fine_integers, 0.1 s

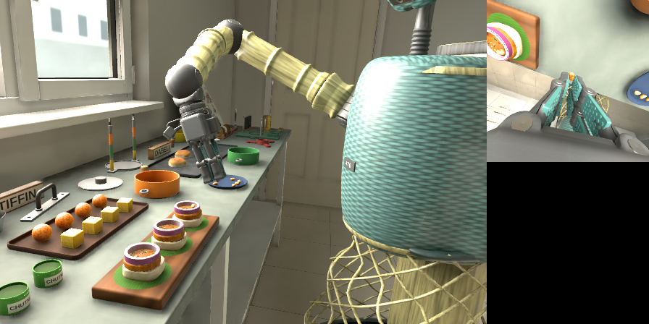R 566 29 90, -31 20 -93, -36 -93 -8, 9. Camera 640 855 331, -17 -95 -24, -99 16 5
56571,2860,8985,-29038,5161,5240,870

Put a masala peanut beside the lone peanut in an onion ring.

58473,7558,9355,-28896,4683,5108,614
